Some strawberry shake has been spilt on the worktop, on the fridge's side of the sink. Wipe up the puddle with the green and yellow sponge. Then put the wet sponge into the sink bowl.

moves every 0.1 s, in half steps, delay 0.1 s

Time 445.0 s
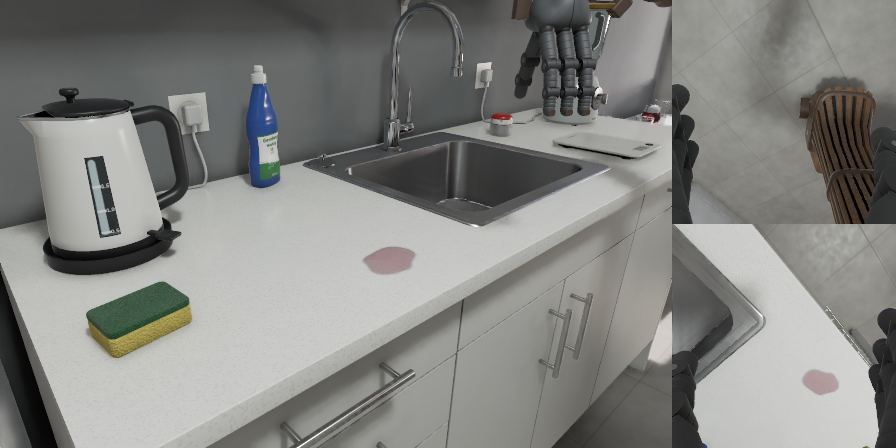C524 R575526425500600500505500400126t500425645i523574647m500574647r477574647e650497455 L573546211500600500495500600126t500576645i523426647m500426647r477426647e645446191

hold
Ri500503499r500503499
Ri500511495r500511495
Ri500517491r500517491
Ri500521487r500521487
Ri500517489r500517489
Ri500512492r500512492
Ri500508494r500508494
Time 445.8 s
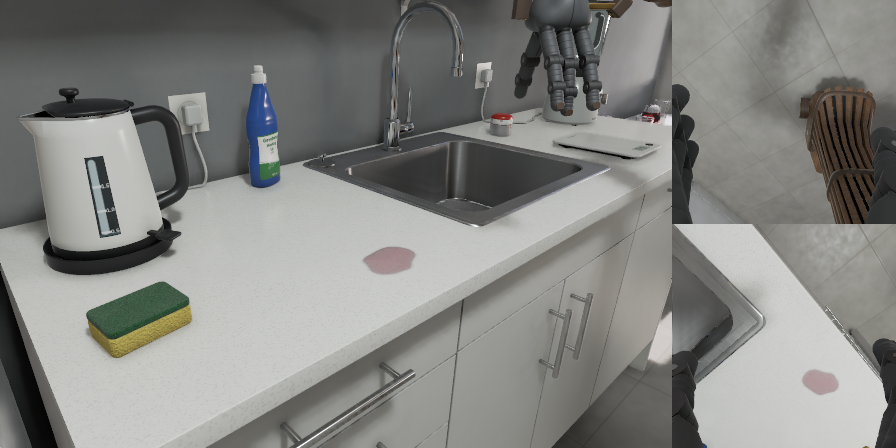C524 R575526425500600500505500400126t500424645i523597634m500574647r477597634e650497455 L573546211500600500495500600126t500576645i523426647m500426647r477426647e645446191

hold
Rt500501500m500499500
R494504499498498501500t500509500m500491500
R484512499495496504500t500512500m500488500
R468526497489494509500t500508501m500496501
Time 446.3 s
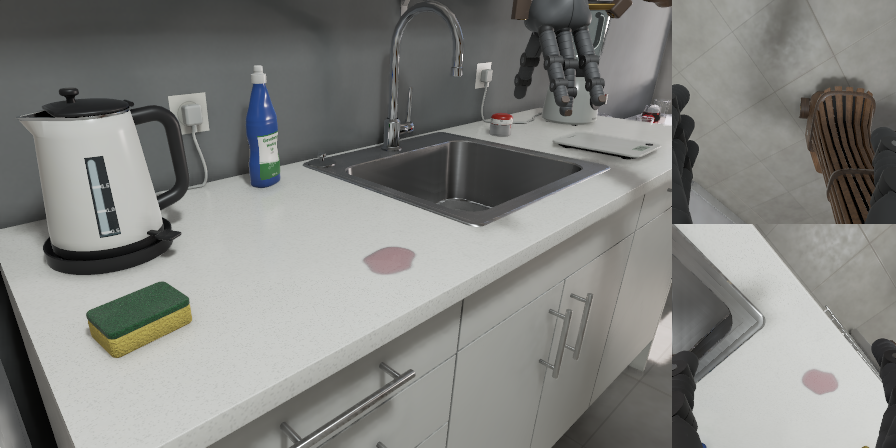C524 R575526425500600499506500400126t500427645i523602629m500571647r477602629e650497455 L573546211500600500495500600126t500576645i523426647m500426647r477426647e645446191

R448540495484490512500t500513503i500498502m500480503r500498502e478556504
R432550494482488516500t500501499i500500499m500498499r500500499e478554502
R427554494480490520500m500500498e469576499
R423554489479490522500t500498498i500501499m500507498r500501499e464596495
R420554489480490523500t500507501i500501499m500488501r500501499e462594487
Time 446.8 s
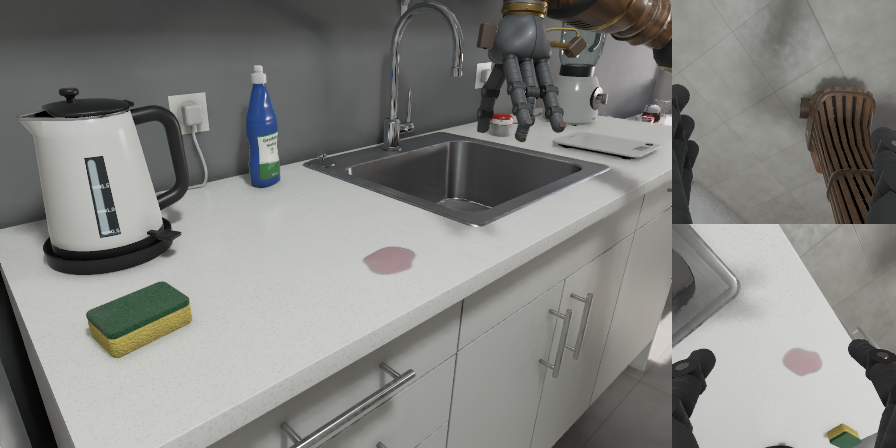C524 R558540423486597482517484403105t500437646i523599632m500560647r477599632e641519455 L573547211500600500495500600126t500576645i523426647m500426647r477426647e645446191

R415554488481492525500t500501500i500503497m500501500r500503497e461592482
R413550486481494525500i500504496r500504496e460592475
R415542485481498525500t500497499i500504496r500504496e457584468
R414536484484500525500
R411530480486500524500m500501499
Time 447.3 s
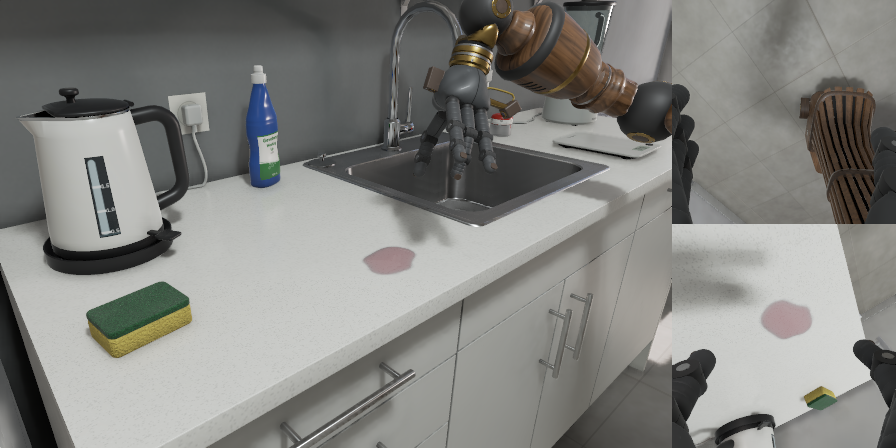C524 R534553419467587463527471408106t500437645i523599632m500561647r477599632e628544447 L572547211500600500495500600126t500576645i523426647m500426647r477426647e645446191

R409522474487502523500
R407516471489504521500
R407508468490504520500
R406500464491504517500
R405492460494506515500
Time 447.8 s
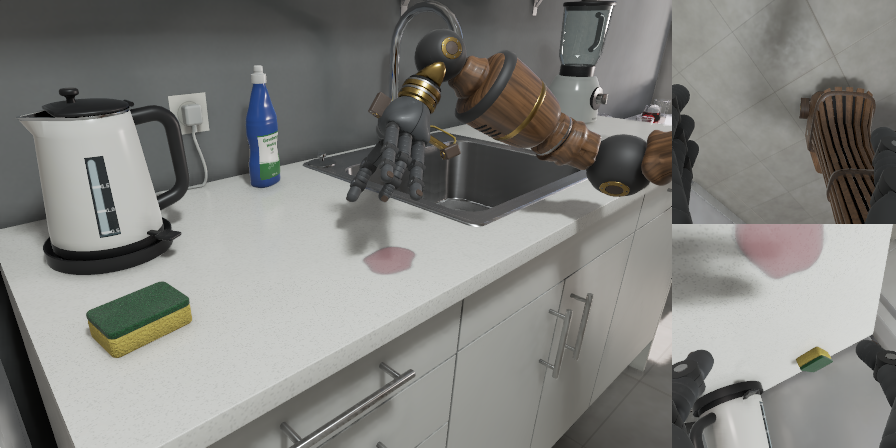C524 R508558411450574454532466412107t500437645i523599632m500561646r477599632e609558429 L572547211500600500495500600126t500576645i523426647m500426647r477426647e645446191

R407488456495506514500
R410486453498506514500
R412486449501504512500
R414486445505504509500
R416488441509506508500
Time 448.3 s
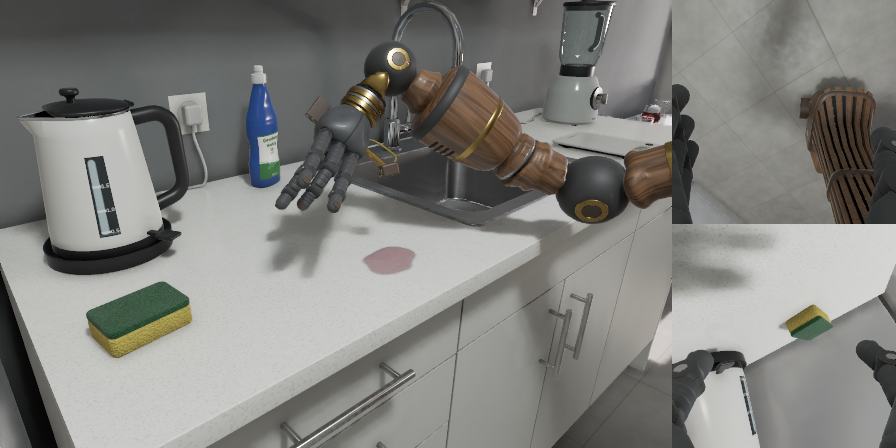C524 R482555398441566454533467411107t500437645i523599632m500561646r477599632e589557408 L572547211500600500495500600126t500576645i523426647m500426647r477426647e645446191

R421492437511504507500
R424498432515502506500
R428506430521502507500
R435512429523502507500
R444516432525500506500
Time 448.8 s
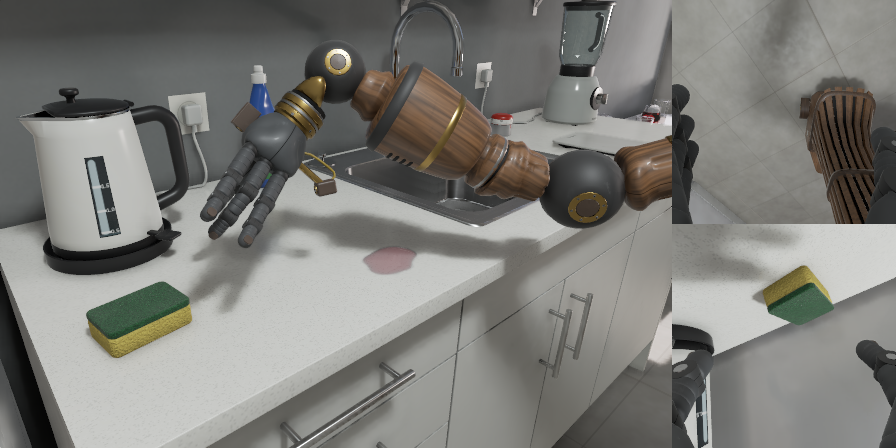C524 R460556379437568464533482407107t500437645i523599632m500561646r477599632e575548386 L572547211500600500495500600126t500576645i523426647m500426647r477426647e645446191

R459516444524498504500
R476512463517498502500
R488506481510500503500
R496502495
hold
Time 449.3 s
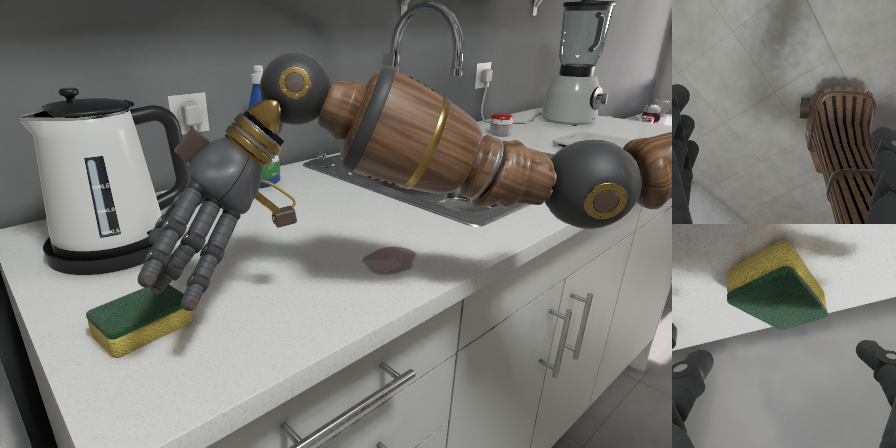C524 R452560367435571474535498406107t500437645i523599632m500561646r477599632e572544376 L572547210500600500495500600126t500576645i523426647m500426647r477426647e645446191

hold
hold
R494512499500498500500t500506500i500504497m500494500r500504497
R488526497500494500500
R481536495500492500500t500505500
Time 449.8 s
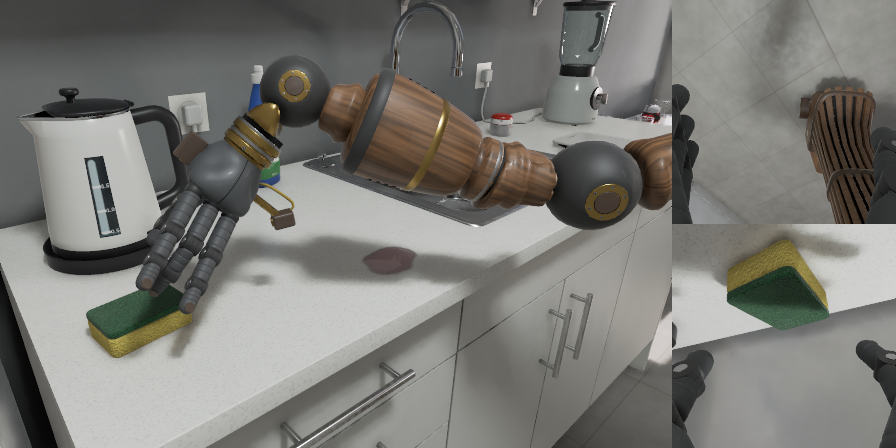C524 R451562367435571473536498407102t500439645i523600631m500559646r477600631e571542376 L573547210500600500495500600126t500576645i523426647m500426647r477426647e645446191

R478540492500492500500t500506500m500494500
R484542492500494500500t500508500m500494500
R489538493t500508500m500494500
R492532496t500499500m500497500
R495526496t500501500i500498502m500490500r500498502
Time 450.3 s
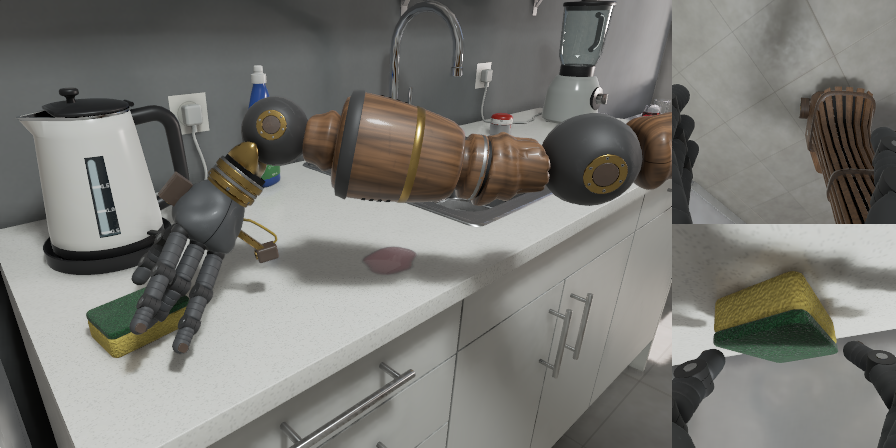C524 R447573365437571470541498409085t500448645i523602629m500550646r477602629e569534375 L572547210500600500495500600126t500576645i523426647m500426647r477426647e645446191

R497514500i500500499m500498500r500500499
Rt500504499
hold
Rt500503500i500502498m500495500r500502498
Rt500510500m500488500
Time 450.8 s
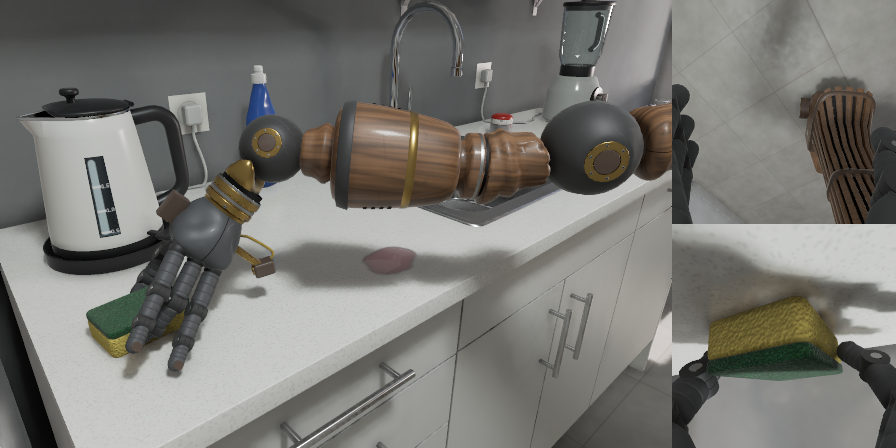C524 R446576365437571470541498409080t500450645i523599632m500547646r477599632e568533375 L572547211500600500495500600126t500576645i523426647m500426647r477426647e645446191

Rt500511500m500488500
Rt500510500m500488500
Rt500508500m500488500
Rt500511500m500488500
R502500499t500511500m500488500
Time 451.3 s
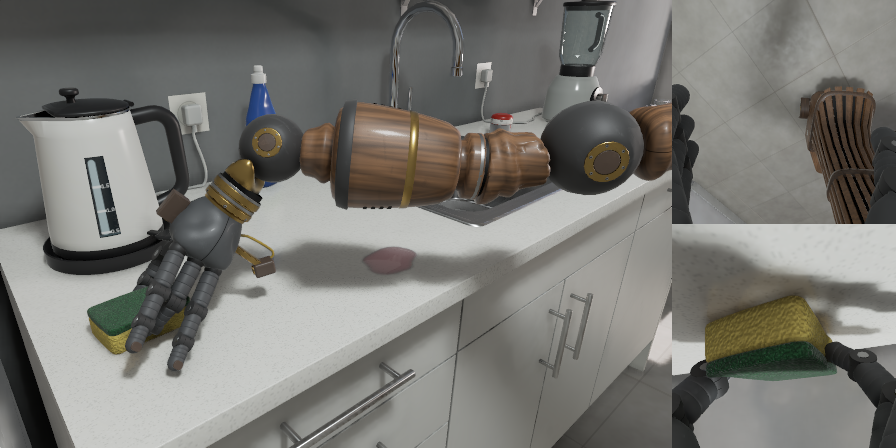C524 R446576365437571470541498409060t500458645i523599632m500535647r477599632e568533375 L572547211500600500495500600126t500576645i523426647m500426647r477426647e645446191

Rt500503500m500494499
Rt500508499i500501499m500486497r500501499
Rt500514497i500498502m500478493r500498502
Rt500515497i500495504m500477493r500495504
Rt500514497i500494505m500479494r500494505
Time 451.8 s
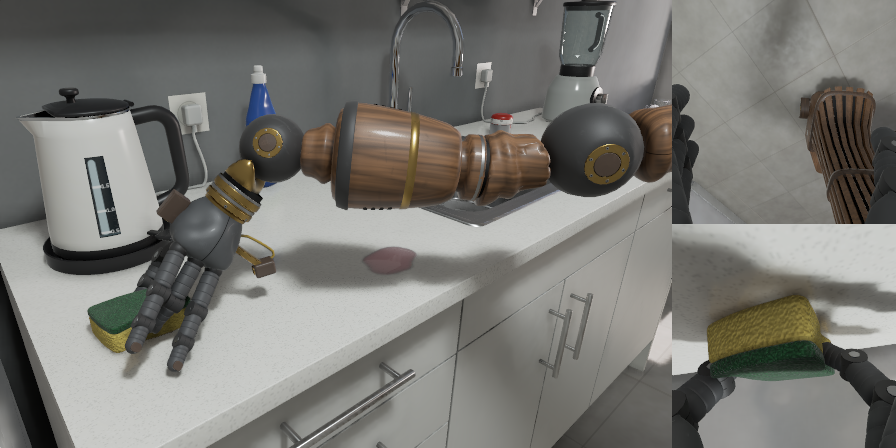C524 R446576365437571470541498409044t500465645i523597634m500527646r477597634e569533375 L572547210500600500495500600126t500576645i523426647m500426647r477426647e645446191

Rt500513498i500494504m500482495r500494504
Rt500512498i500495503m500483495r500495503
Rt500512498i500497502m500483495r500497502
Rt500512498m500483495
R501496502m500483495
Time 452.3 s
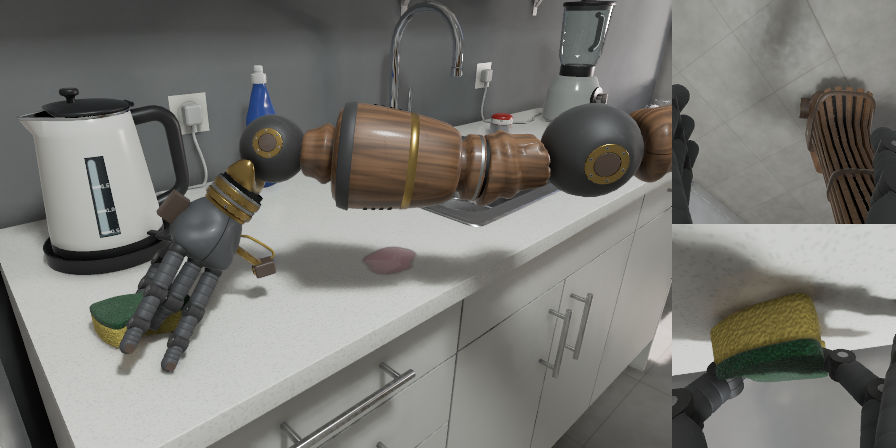C524 R446576365437571470541498409032t500471644i523587642m500521645r477586642e569533375 L572547211500600500495500600126t500576645i523426647m500426647r477426647e645446191

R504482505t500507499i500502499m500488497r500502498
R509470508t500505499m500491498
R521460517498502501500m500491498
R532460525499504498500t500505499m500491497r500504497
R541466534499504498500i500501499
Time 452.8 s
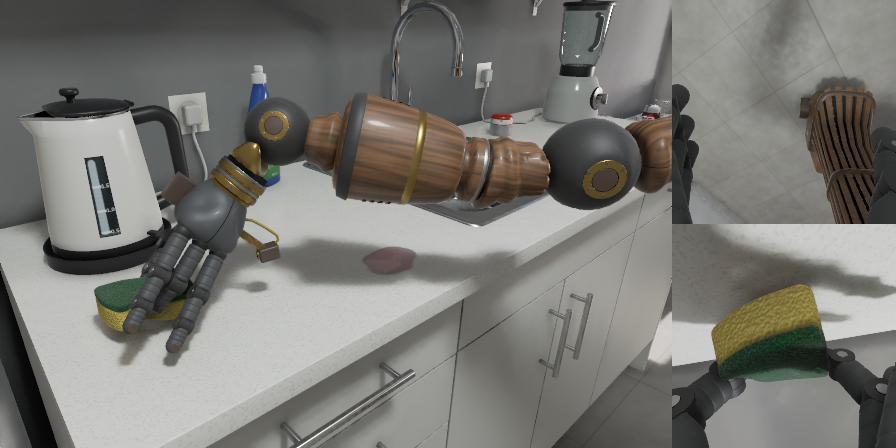C524 R450569368436571470540497408034t500472644i523588641m500523647r477584643e571542378 L572547210500600500495500600126t500576645i523426647m500426647r477426647e645446191

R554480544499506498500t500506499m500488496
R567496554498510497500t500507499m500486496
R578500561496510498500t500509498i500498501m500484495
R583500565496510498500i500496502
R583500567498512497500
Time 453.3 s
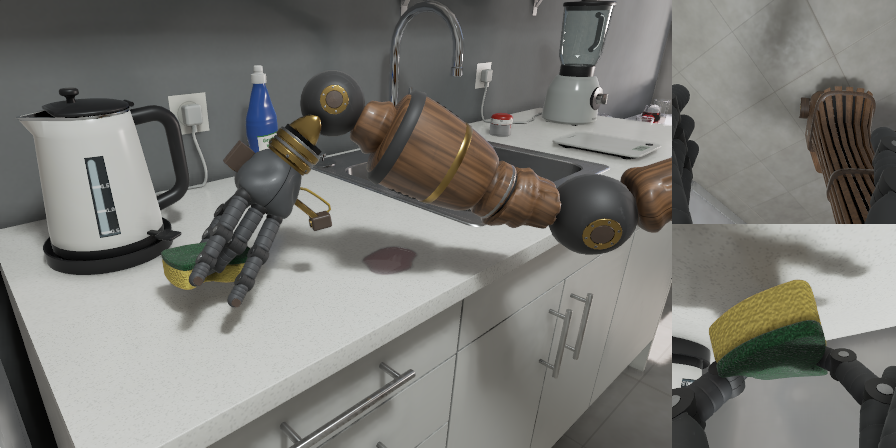C524 R467566382436572474532495405034t500472644i523588640m500523647r477584643e584562391 L572547210500600500495500600126t500576645i523426647m500426647r477426647e645446191

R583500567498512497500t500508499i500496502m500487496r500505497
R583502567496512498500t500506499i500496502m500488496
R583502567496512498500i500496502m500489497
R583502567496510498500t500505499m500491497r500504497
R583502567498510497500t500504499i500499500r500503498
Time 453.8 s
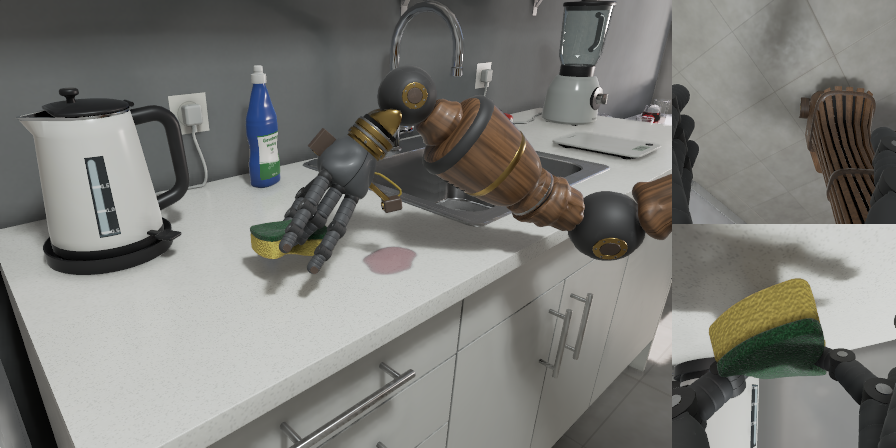C524 R490566400434573480521492402034t500472645i523582644m500523647r477588641e604570414 L572547211500600500495500600126t500576645i523426647m500426647r477426647e645446191

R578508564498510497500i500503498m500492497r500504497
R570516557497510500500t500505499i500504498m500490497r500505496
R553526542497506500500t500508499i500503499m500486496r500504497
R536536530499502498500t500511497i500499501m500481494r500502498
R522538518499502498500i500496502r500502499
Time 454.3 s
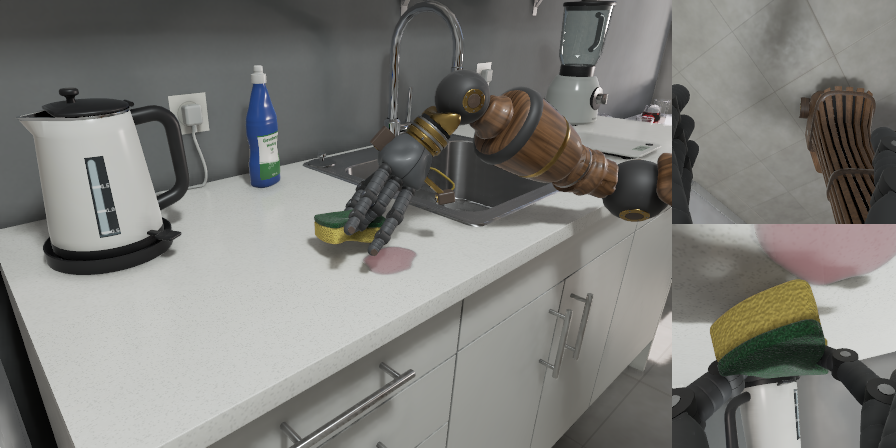C524 R509571415434573484513490401036t500471645i523585642m500525647r477588640e626563435 L573546211500600500495500600126t500576645i523426647m500426647r477426647e645446191

R514534512t500510498i500497501r500501499
R508520507t500507499i500497501m500487496
Rt500505499i500497501m500490497
Rt500504500i500499500m500491498r500504497
Rt500503500i500503498m500493498r500507495
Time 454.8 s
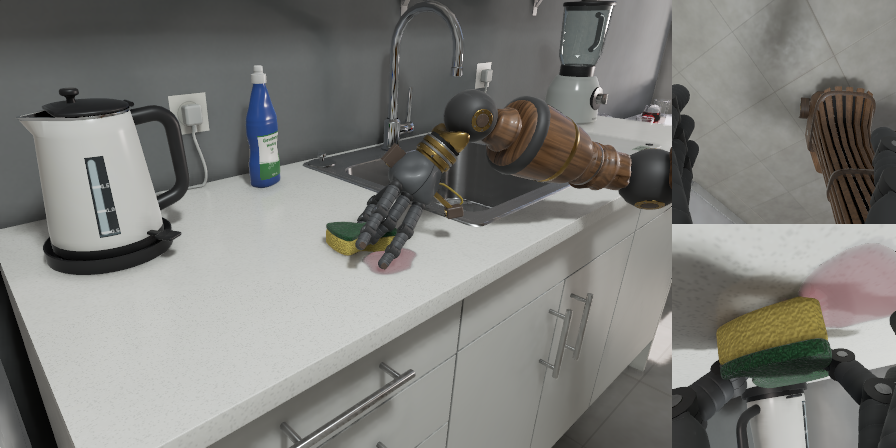C524 R511576417434573484512490401033t500473644i523580644m500524647r477585643e630562438 L573547210500600500495500600126t500576645i523426647m500426647r477426647e645446191

R500504500t500503500i500507496r500509494
Rt500503500i500509495m500492498r500510493
Rt500504499i500508496m500490497r500509494
R504502492t500506499i500504498m500487497r500505496
R510502480t500507498i500499501m500486496r500502498
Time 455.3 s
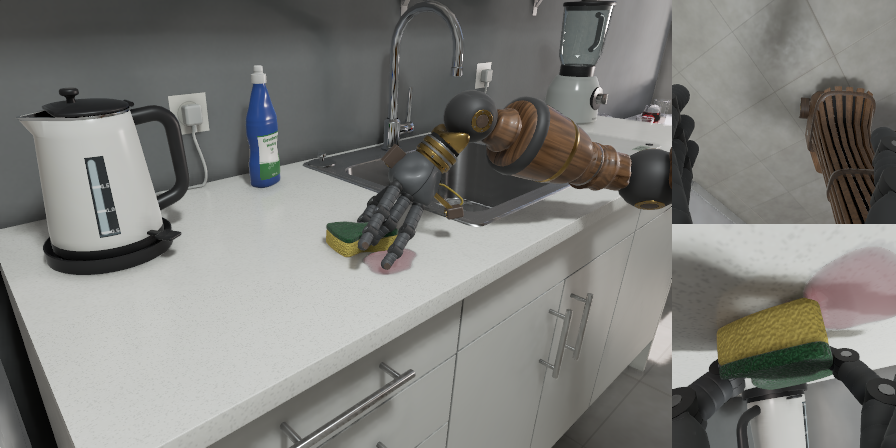C524 R512577417434573484512490401038t500471645i523587640m500526648r477592638e630562438 L573547210500600500495500600126t500576645i523426647m500426647r477426647e645446191

R517502466t500508498i500495503m500485495r500499501
R522502457i500494504m500486496r500494504
R524502453i500494503r500493504
R525502450i500495503r500495503
R523502452i500496502m500487496r500495503
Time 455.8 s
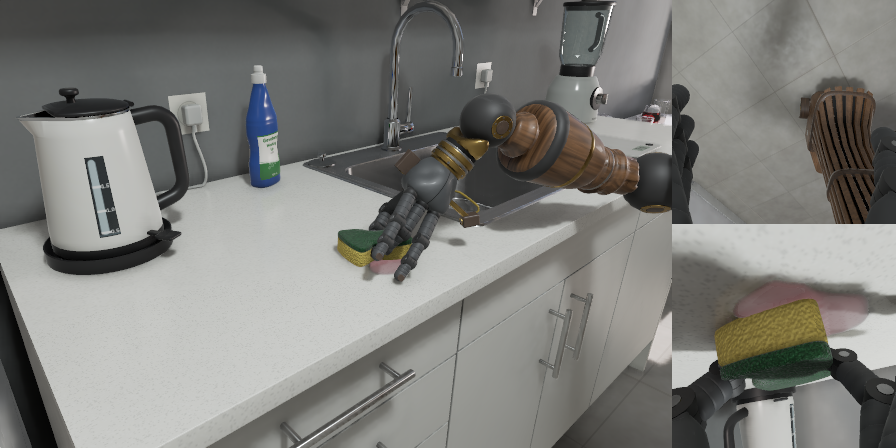C524 R517577407434573484512490401035t500471645i523583643m500524647r477588640e633565437 L573547210500600500495500600126t500576645i523426647m500426647r477426647e645446191

R524502453i500497501r500494503
R527500454i500498501r500495503
R532500460
R538502481m500488497r500497501
R542502502r500499500
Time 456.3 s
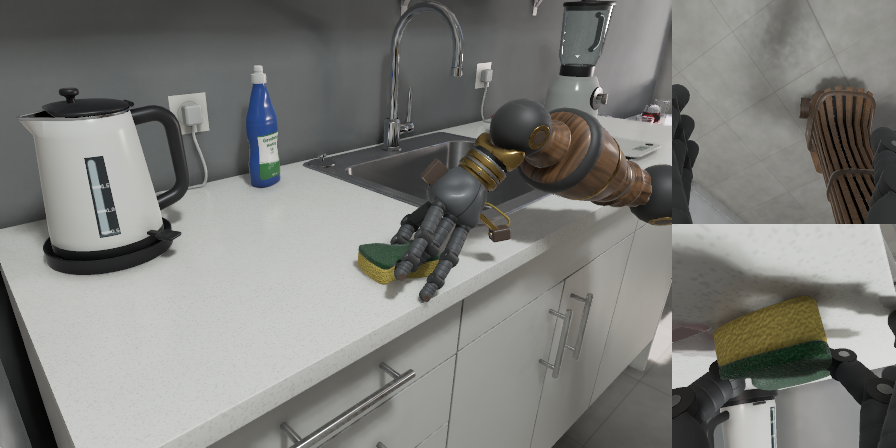C524 R525577396434573484512490401035t500471645i523579645m500524647r477582643e637566437 L572547210500600500495500600126t500576645i523426647m500426647r477426647e645446191

R532502525i500501500
R515502542t500506499i500501499r500499500
R496500546i500501499m500488496r500499500
R480500549t500505499i500502499r500501500
R474500551t500504499i500503498m500489497r500503499
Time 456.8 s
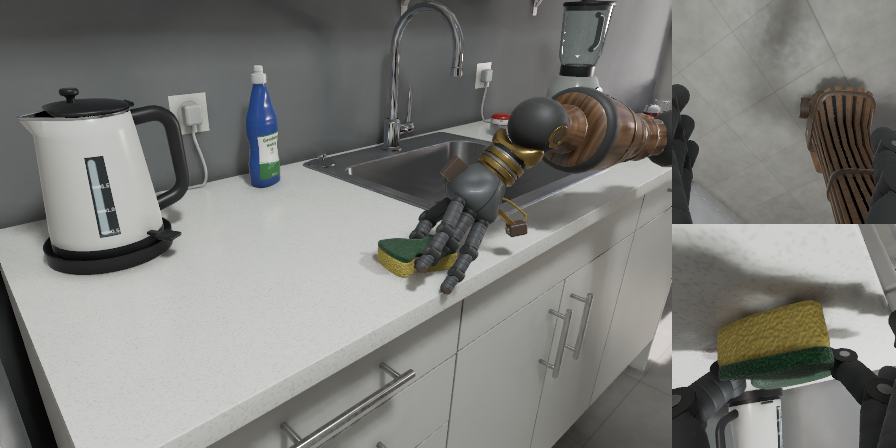C524 R529577404434573484512489401035t500472645i523580644m500525648r477580644e644545450 L573546210500600500495500600126t500576645i523426647m500426647r477426647e645446191

R475500550t500505499i500503498m500488497r500504498
R475502550t500506499i500501499m500486496r500501499
R474502548t500507499i500499501m500485496r500499501
R476502547i500497502r500497502
R476502547t500506499i500496502m500486496r500496502
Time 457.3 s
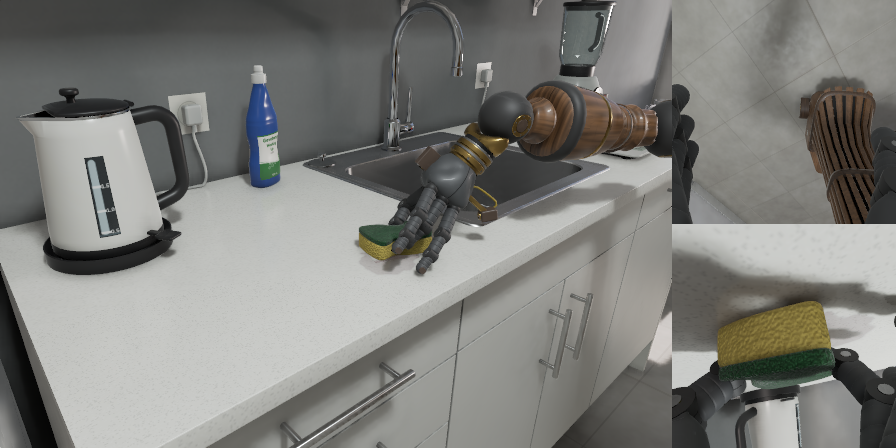C524 R522577417434573484512489401035t500473644i523582643m500525648r477583643e642545450 L573546210500600500495500600126t500576645i523426647m500426647r477426647e645446191

R478500543t500505499i500497501m500487496r500498501
R481502535t500504500i500501500m500488497
R487502523t500503499i500503498m500489497r500503498
Ri500505498r500504497
Rt500503499i500505497m500490497r500506497
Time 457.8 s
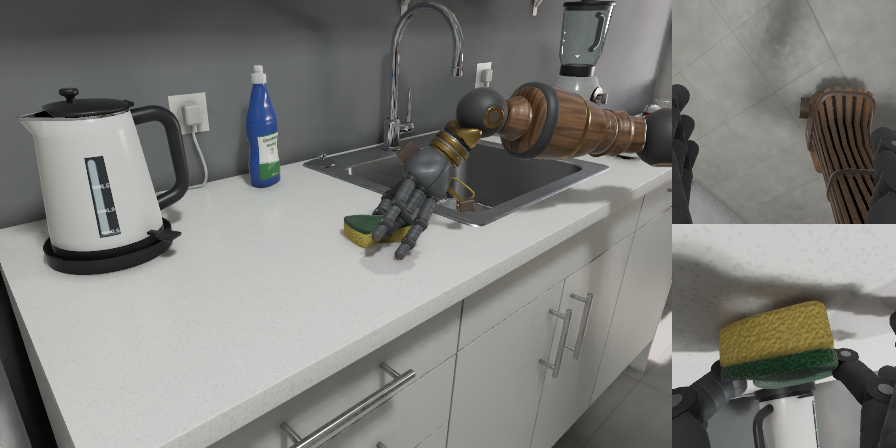C524 R518577425434573484512489401035t500473645i523581644m500526648r477580644e640548448 L573547210500600500495500600126t500576645i523426647m500426647r477426647e645446191

Rt500504499i500505497m500488497r500505497
Rt500507498i500501499m500484495r500501500
R501490504502502499500t500510498i500497502m500480494r500496502
R502474509502506493500i500495503r500494503
R504454522506514488500i500495503
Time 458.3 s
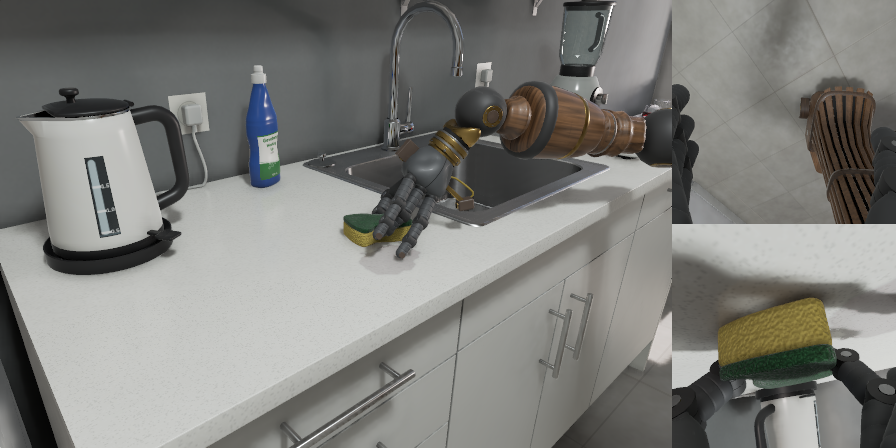C524 R518575426435574485511490401033t500473644i523584642m500524647r477584642e639547448 L572547211500600500495500600126t500576645i523426647m500426647r477426647e645446191

R509440538509520483500t500507498i500495502m500485495r500496502
R515448562511524481500t500505499m500489496
R519468586511526481500t500503500i500500499m500491498r500501500
R522484600512524483500t500502500i500505498m500493498r500504498
R523490601512524483500i500508496r500507496 L501498502
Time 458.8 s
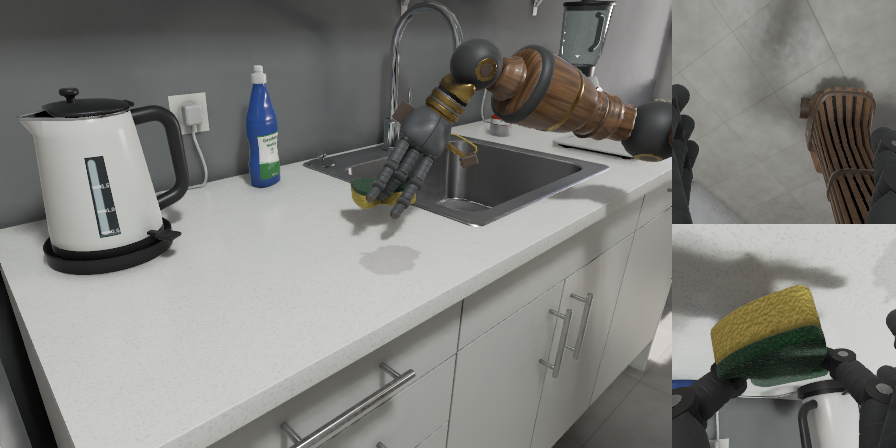C524 R522564443446584504489498401035t500472645i523579644m500524648r477580644e633543449 L572547210500600500495500600126t500576645i523426647m500426647r477426647e645446191

R524494603513524485500i500509496m500492498r500508495
R523496601513522487500t500505499i500507496m500490497r500508496
R525496600513520490500t500508498i500503498m500486496r500503498
R527498600513520490500i500497502m500484495r500497502
R530500603511518491500t500509498i500493504
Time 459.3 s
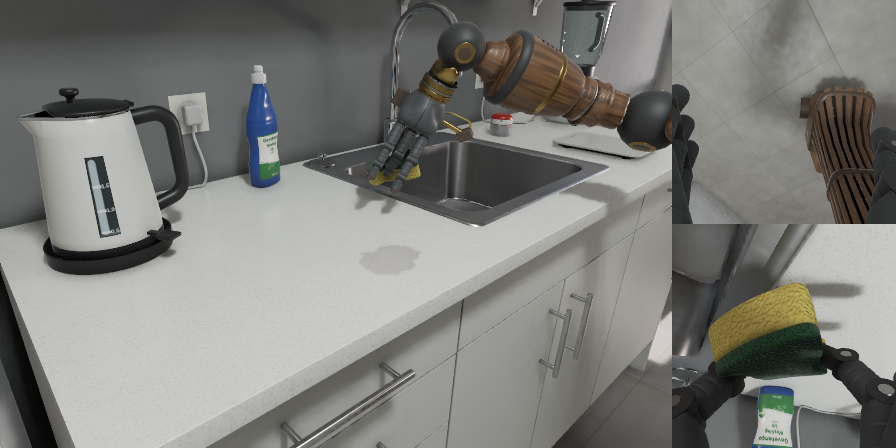C524 R528563469459589522471511405038t500470645i523589639m500526648r477590639e632540449 L572546210500600500495500600126t500576645i523426647m500426647r477426647e645446191

R531502602511514494500t500508498i500493504r500493504
R533504598509512495500m500487496r500494503
R535506597508510497500t500507499i500496502
R535510600506508498500m500488497r500497501
R536514599505508496500i500499500r500499500
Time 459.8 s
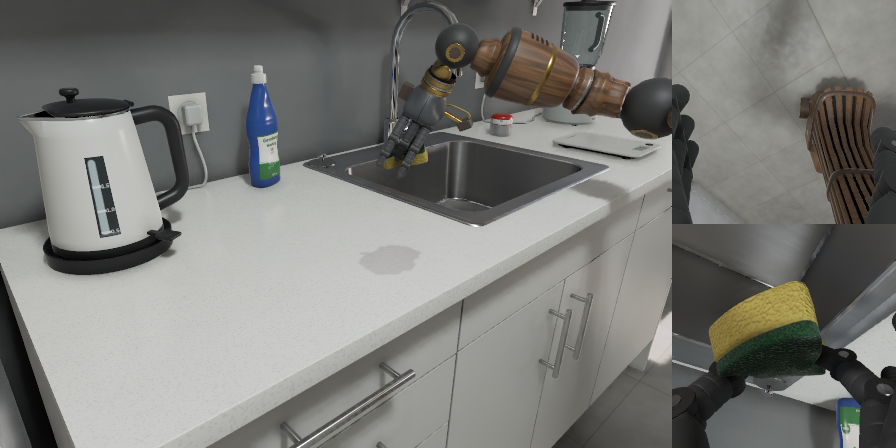C524 R538564500469588535460521411035t500471645i523581644m500524647r477581644e634535451 L573546211500600500495500600126t500576645i523426647m500426647r477426647e645446191

R531536585503506500500t500506499i500501499m500489497r500501500
R524564567496502505500i500503499m500489497r500503499
R518586542492500509500t500505499i500504498m500491497r500504498
R509600518489498511500t500504499i500505497r500505497
R505606506489496511500i500506497r500506497
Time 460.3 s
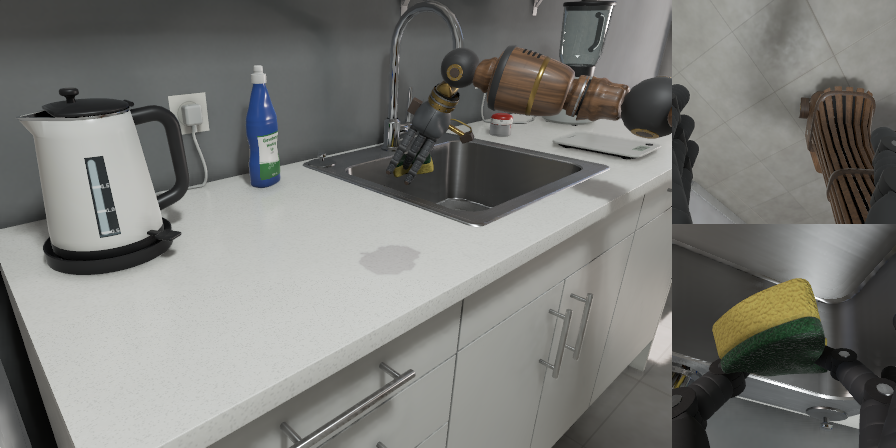C524 R545581519466588533456516411036t500471645i523583643m500525648r477583643e635537451 L573546211500600500495500600126t500576645i523426647m500426647r477426647e645446191

R502606503487496513500t500505499i500505497m500489497r500505497
R501602502487496513500t500508498i500501500m500485496r500501500
R504596502487496510500t500511498i500496502m500482495r500496502
R503576500491496507500i500494503r500495503
R500556500495498506500t500509498m500485495
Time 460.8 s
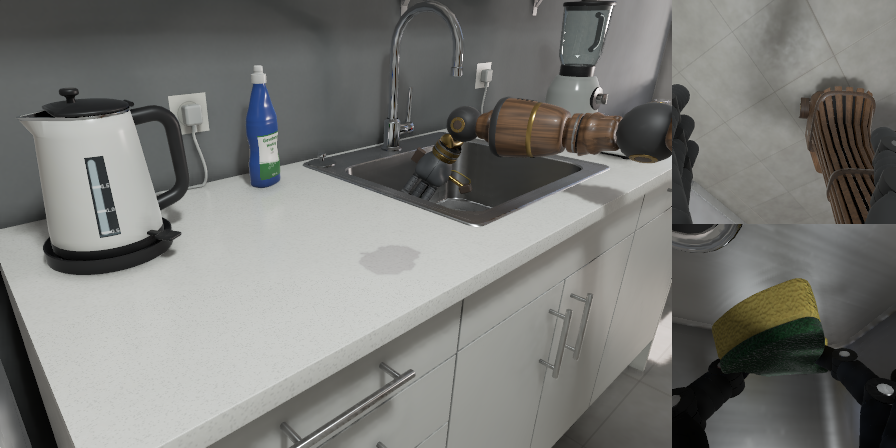C524 R545609519456588520459500409034t500472645i523586641m500523647r477586641e629547446 L573546211500600500495500600126t500576645i523426647m500426647r477426647e645446191

R500538500496498505500t500506498i500495503m500489496r500495502
R502530499t500504499i500498501m500491497r500498501
R501518502t500503499i500502499m500493498r500502499
Ri500506496r500506497
R500502500i500508495r500507496
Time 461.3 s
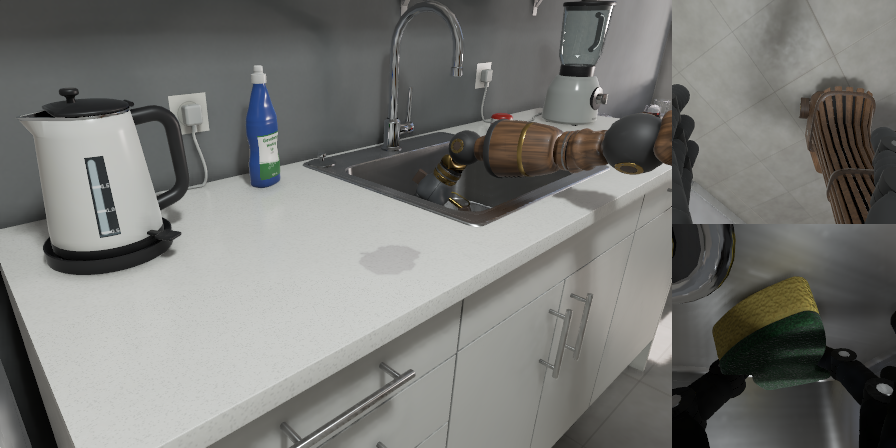C524 R545617519453586517461497408036t500471645i523582643m500525648r477583643e624549443 L573546210500600500495500600126t500576645i523426647m500426647r477426647e645446191

Rt500508499i500505497m500486496r500504497
Rt500511498i500498501m500482495r500498501
Ri500495503r500495503
Rt500505499i500499501m500489497r500499501
Rt500491500i500509495m500507499r500509494
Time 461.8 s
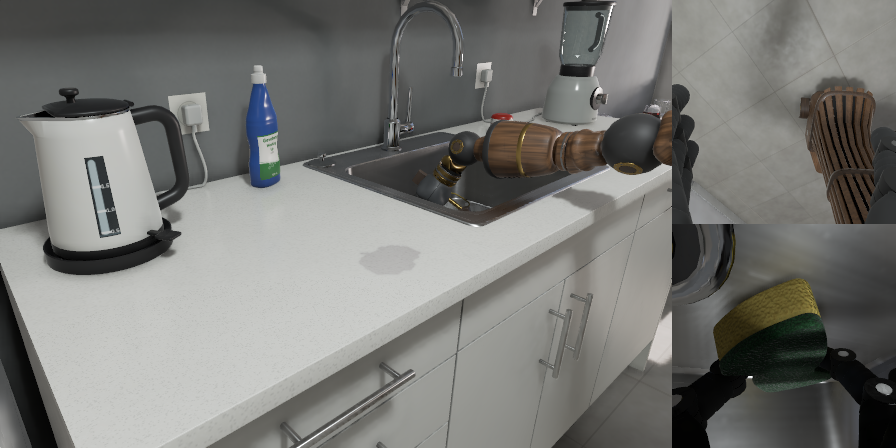C524 R545618519453587517460497408033t500472645i523585641m500523647r477585642e624549443 L573546211500600500495500600126t500576645i523426647m500426647r477426647e645446191

Rt500480500i500516489m500522499r500515490
Rt500480500i500514490m500523499r500513491
Rt500482499i500510492m500519498r500510492
Rt500489499m500510499
Rt500496500m500503500
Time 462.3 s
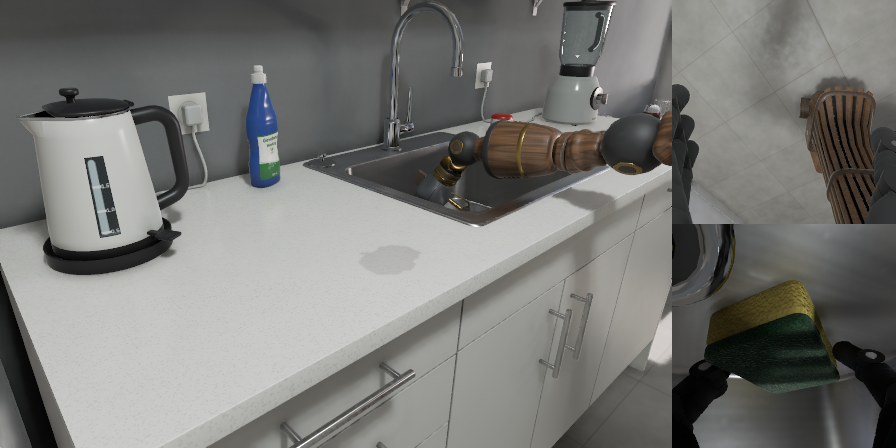C524 R545618519453587517460497408076t500453645i523600631m500546647r477599632e624549443 L573546211500600500495500600126t500576645i523426647m500426647r477426647e645446191

Rt500499500m500501500
R500486500t500492500m500508500r500501499
R500470500502502499500t500490500m500510500
R500446500505502496500m500509500
R500424497508502491500t500494500
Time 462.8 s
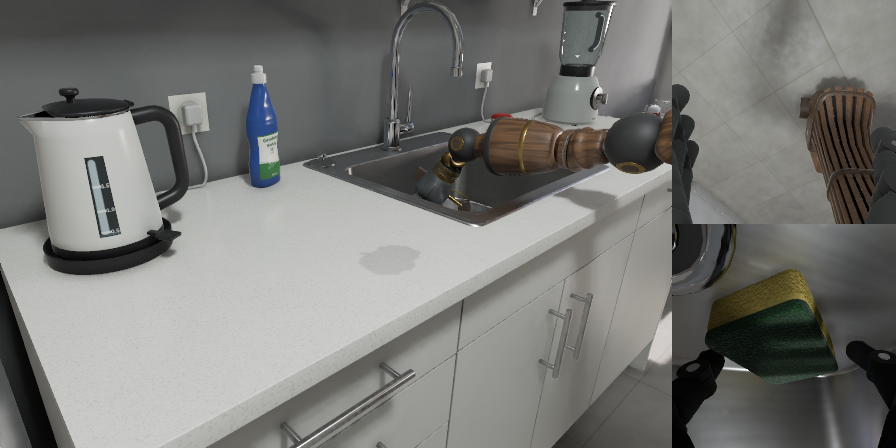C524 R545615519454587518460498408095t500444645i523602629m500556647r477602629e627548444 L572546211500600500495500600126t500576645i523426647m500426647r477426647e645446191

R499408496511504489500
R496402495513504490500
R495398496513504490500
R498398497513504487500
R498404497513504487500
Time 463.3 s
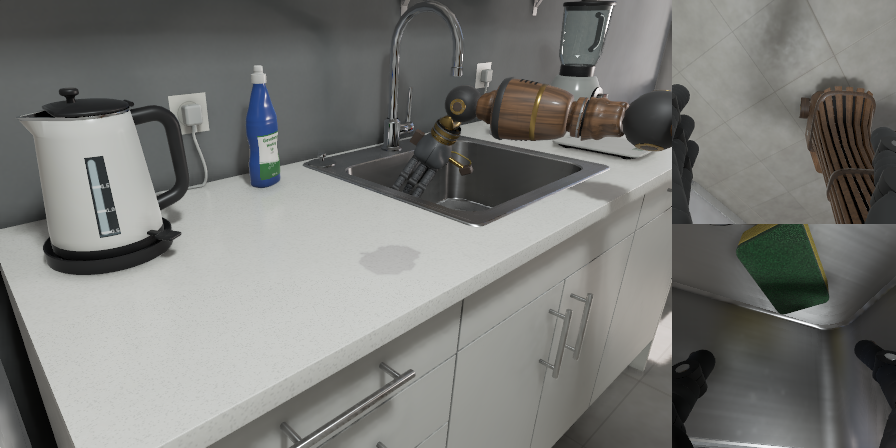C524 R545587519464588531457513411105t500438645i523602629m500560647r477602629e635538451 L573546211500600500495500600126t500576645i523426647m500426647r477426647e645446191

R496410498513504490500
R498430497509504493500
R499454498506502495500
R500478500503502498500
R500494500
